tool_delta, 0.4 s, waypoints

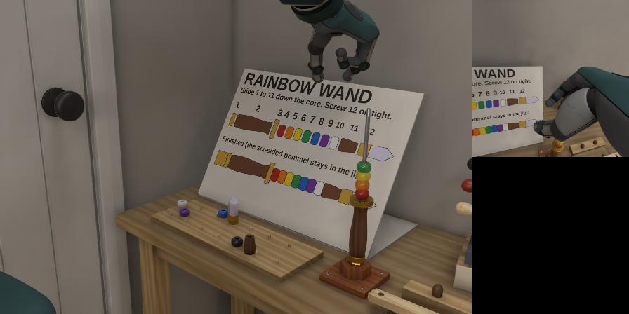R 143 115 749, -9 85 52, 98 -3 22, 17, tips 15 25 124, 15 69 125, 6 43 74. Camera 434, 0 31 95, 100 0 0

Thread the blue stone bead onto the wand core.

R522441635516481465500t500500500i500500500m500500500
